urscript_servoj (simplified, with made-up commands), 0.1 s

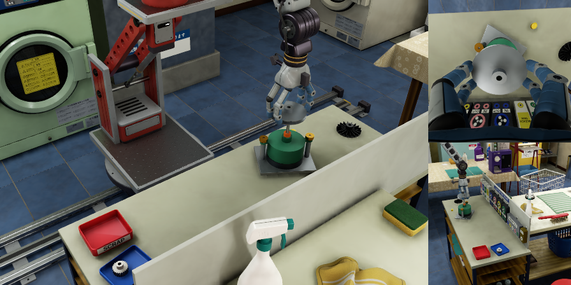R joints -3 55 94 0 32 -87, 779 32 185, 0 0 -100, 1 100 0, 88, tips 19 -52 147, 18 52 147, -18 50 147, -18 -51 147. Torso joints 565. Base. Camera 1535 -772 911, -64 46 -61, 58 81 0
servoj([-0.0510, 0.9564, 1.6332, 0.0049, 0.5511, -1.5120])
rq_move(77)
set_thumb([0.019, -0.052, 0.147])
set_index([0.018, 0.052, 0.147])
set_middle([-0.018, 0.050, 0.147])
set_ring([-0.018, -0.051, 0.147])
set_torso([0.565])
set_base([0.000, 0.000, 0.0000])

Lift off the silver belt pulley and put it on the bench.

servoj([0.0151, 0.9280, 1.6603, 0.0054, 0.5527, -1.5774])
rq_move(107)
set_thumb([0.019, -0.029, 0.146])
set_index([0.018, 0.011, 0.141])
set_middle([-0.018, 0.013, 0.142])
set_ring([-0.018, -0.012, 0.142])
set_base([0.000, 0.000, -0.0003])
